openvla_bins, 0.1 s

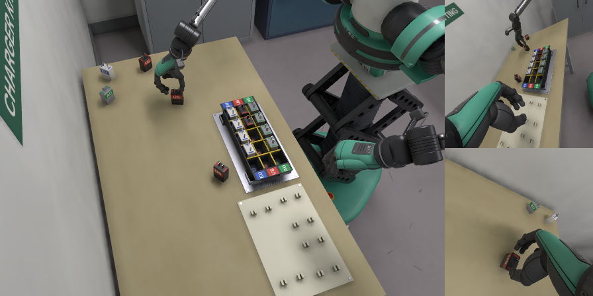R -163 -198 1245, 21 59 78, -98 6 21, 37, tips 15 20 124, 24 73 125, 6 73 126, -10 40 66, -21 39 60. L 283 55 888, -4 58 82, 88 40 -24, 13, tips 15 -33 124, 24 -61 126, 6 -61 125, -10 -41 66, -22 -39 60. Base. Camera 1751, 0 -59 -80

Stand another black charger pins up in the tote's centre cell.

128 128 129 128 128 128 76 128 128 128 128 127 128 128 127 128 128 128 128 128 128 128 128 128 128 128 128 128 36 128 128 128 128 128 128 128 128 128 128 128 128 128 128 128 128 128 128
